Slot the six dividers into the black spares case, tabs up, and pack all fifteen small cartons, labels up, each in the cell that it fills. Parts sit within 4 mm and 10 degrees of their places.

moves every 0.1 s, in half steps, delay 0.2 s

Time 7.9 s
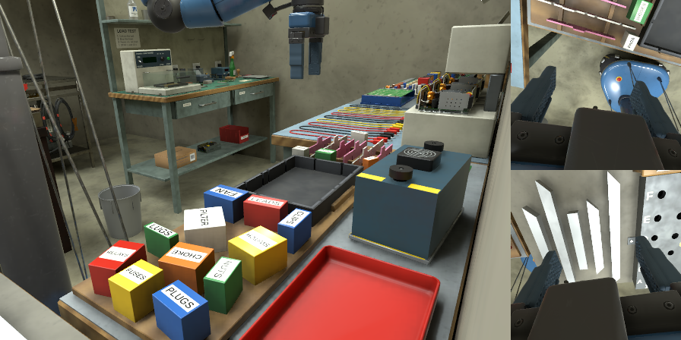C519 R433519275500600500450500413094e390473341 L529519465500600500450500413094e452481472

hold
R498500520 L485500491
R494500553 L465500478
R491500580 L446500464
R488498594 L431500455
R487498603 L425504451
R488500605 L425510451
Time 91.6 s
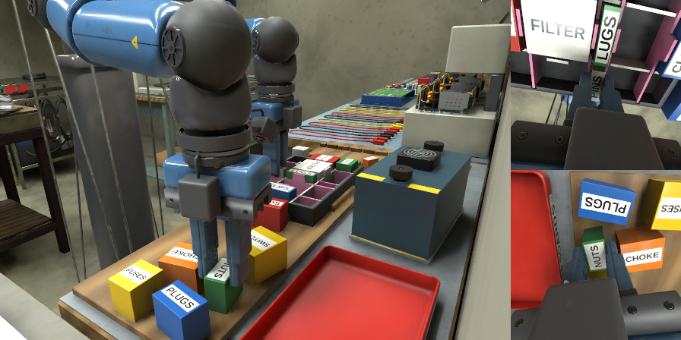C519 R491558333500600500407500537025e435484389 L508557412499600500443500418014e479487485

hold
hold
hold
L500500500500500500507
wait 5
R500484500 L501484502
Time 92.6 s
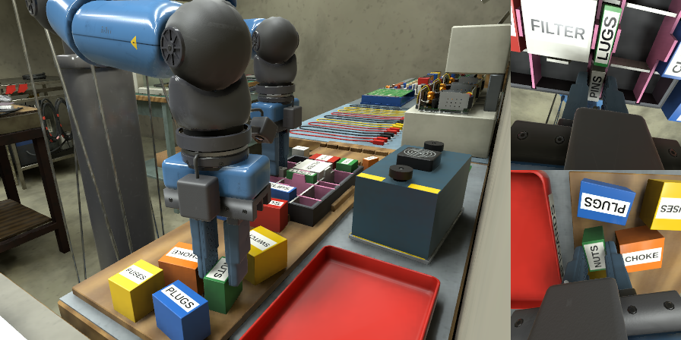C519 R490558333500600500407500537025e435484389 L508557412499600500443500418021e479487485

R500458500 L502458504
R502438510500494500500 L510452524500500500513
R502432530500482500500 L523468555500502500500
R506448554500466500500 L533488577500504500500
R510474579500452500500 L537500586
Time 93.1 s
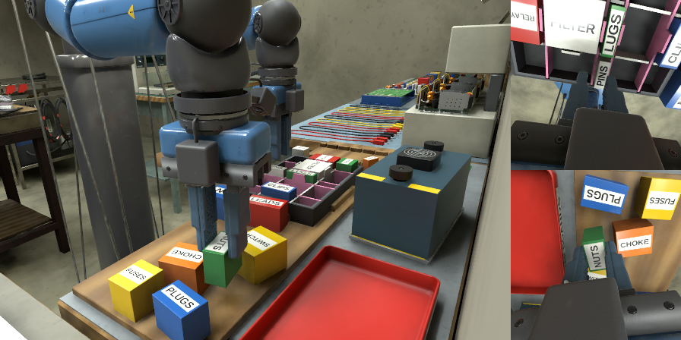C519 R491548335500600500406500534025e434484390 L510550416499600500443500418021e478487488

R509494594501444502500 L540508589502504499500
R510500596500442500500 L542510589502504499500
R511502591500440500500 L537508578502504499500
R509502592503440501500 L528506562
R509502594503442501500 L517504540
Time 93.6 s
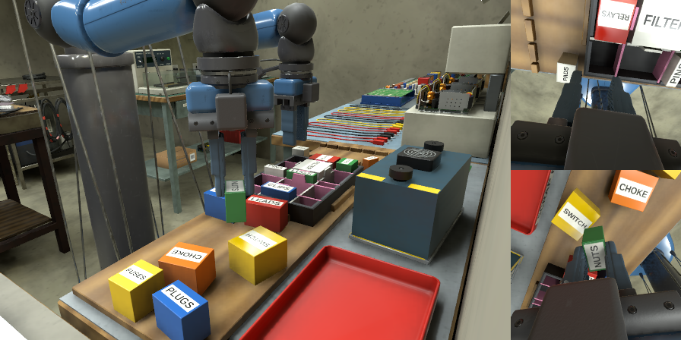C519 R494543360500600499402500480025e426487403 L522551441499600500440499420034e471488502

R511502593500442500500 L508502518
R511502593500442500500
R509502594502442499500
R508504581502448499500
R507512562502460499500
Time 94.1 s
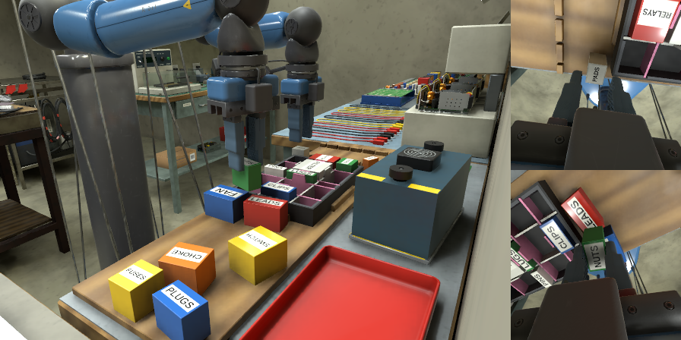C519 R496544383500600499424499435025e420488407 L524551447499600500439500421034e469488504

R504514540502476499500
R503508516
hold
hold
hold
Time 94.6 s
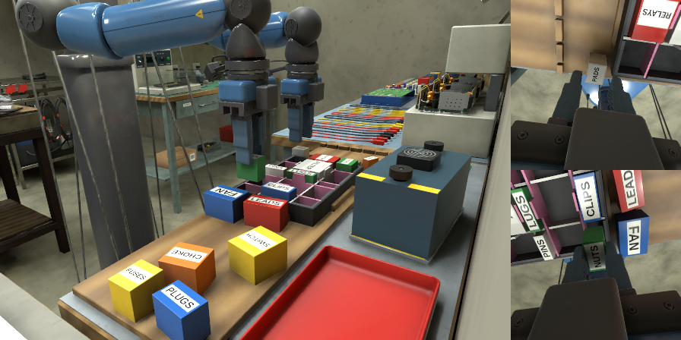C519 R497546395500600500444500417025e418488408 L524551447500600501439500421034e469488504

R498504501 L500524500
R498508501 L500544500
R498516501 L500534500500498500500
R500524500 L500516500
R500530500
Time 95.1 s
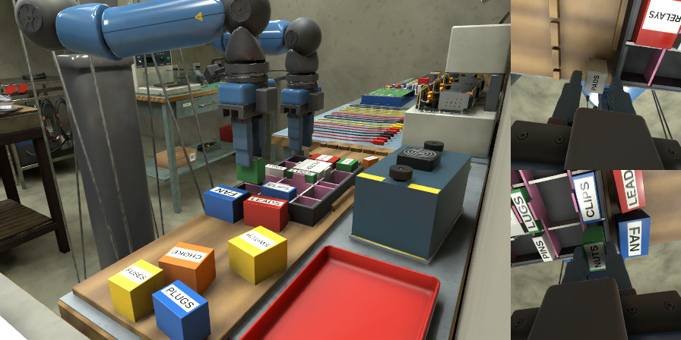C519 R497547395500600500443500418025e418488408 L524557447499600501439500420034e470488503

R500530500
R500530500
R500528500
R500516500
R500504500
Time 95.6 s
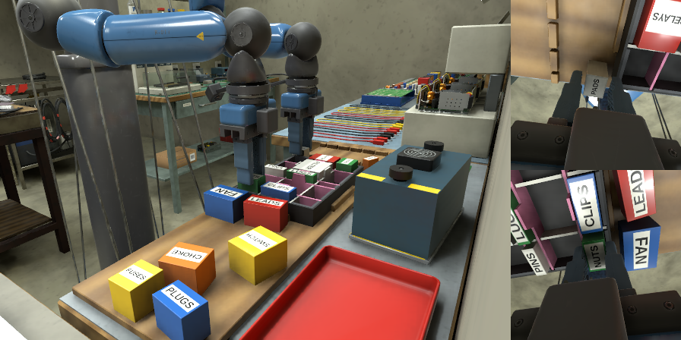C519 R497557395500600500443500418025e419488408 L524558446500600500440500420034e470488503

R498500501
L500500500500500500488
hold
hold
hold
hold
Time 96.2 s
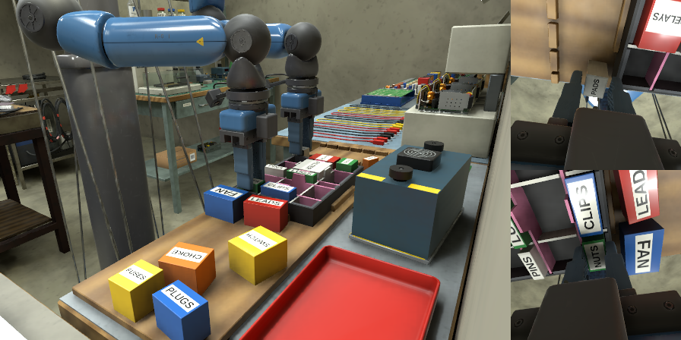C519 R497557396500600500443500418025e419488408 L524558446500600501440500420028e470488503

hold
R500500500500500500508
hold
hold
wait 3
R498484496 L498484501
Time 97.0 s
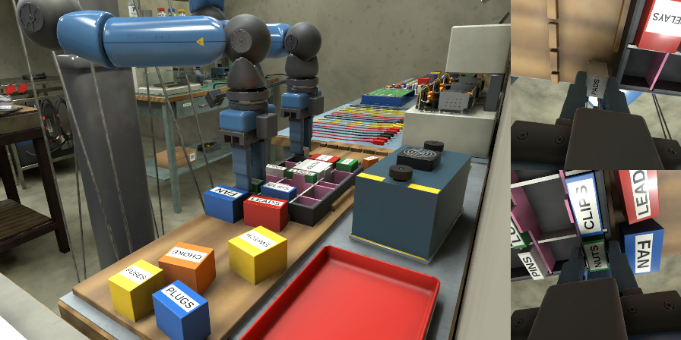C519 R497557396500600500443500418033e419488408 L524558446500600500440500420024e470488503

R497456493500504500500 L498454501
R487450475500518500514 L500436489
R474468444500540500500 L497432468
R464488422500556500500 L495448441
R460500415501562502500 L493476416500498500500
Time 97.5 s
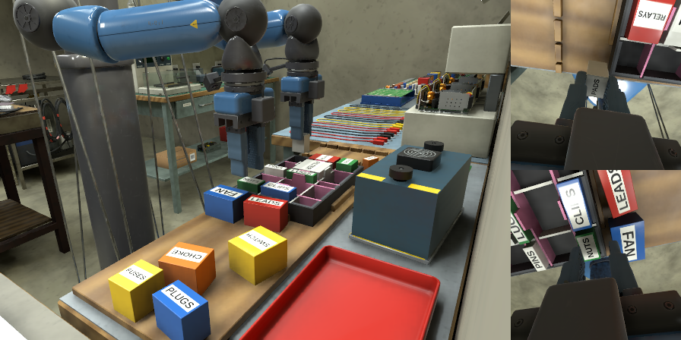C519 R494549389501600500431500427033e416488408 L524546444500600500440500420024e471488503

R461504412501562502500 L492496404
R461506412498560501500 L492500399
R461506412498560501500 L493500401498498501500
R461504412498562501500 L491500402
R460504415498562501500 L489500403
